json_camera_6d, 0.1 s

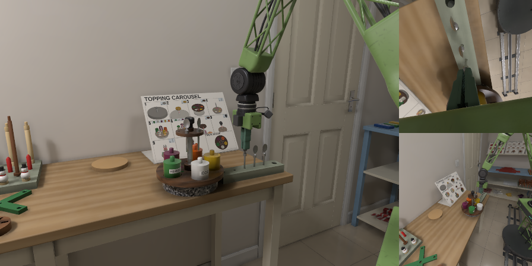R 162 61 945, 0 97 23, 41 21 -89, 3. Base. Camera 376, 0 -97 -23
{"arm": {"position": [0.162, 0.061, 0.945], "rotation": [0.913, -0.094, 0.398, 0.409, 0.206, -0.889], "gripper": 0.003}, "base": [0.000, 0.000, 0.000]}

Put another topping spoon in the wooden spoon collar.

{"arm": {"position": [0.162, 0.035, 0.938], "rotation": [0.915, -0.093, 0.394, 0.405, 0.209, -0.890], "gripper": 0.000}, "base": [0.000, 0.000, 0.000]}
